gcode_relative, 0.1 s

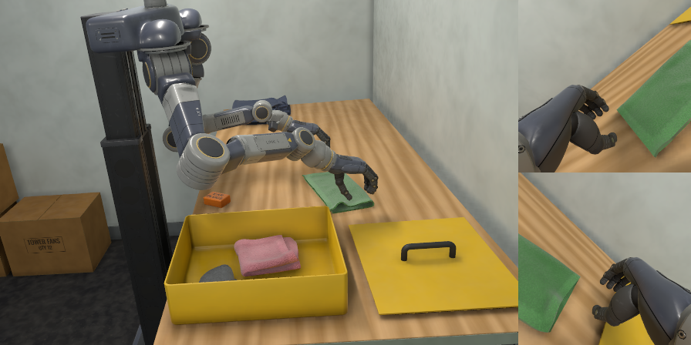R 541 -188 79, 27 7 -96, 93 23 28, 40, tips 14 19 124, 21 74 125, 4 74 125, -13 75 122, -27 77 110. L 465 147 73, 34 -2 -94, -94 7 -35, 40, tips 14 -19 124, 21 -75 125, 4 -74 125, -13 -75 122, -28 -77 109. Base. Camera 326 -1381 639, -4 93 -38, 100 1 -8

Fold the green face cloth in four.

T1 G91 G1 X1.7 Y0.1 Z-1.0 A0.0 B0.2 C0.0 S39.8
T2 G91 G1 X1.7 Y0.1 Z-0.9 A0.0 B0.2 C0.0 S40.5
